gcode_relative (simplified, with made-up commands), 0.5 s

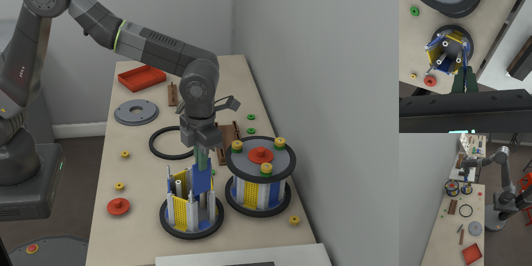R 595 -203 233, 0 1 -100, 49 -87 0, 3. Base. Camera 545 -994 903, 5 81 -59, 100 -7 -2

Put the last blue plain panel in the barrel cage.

G91 G1 X-0.6 Y0.1 Z-20.5 A0.0 B0.0 C0.0 S0.2
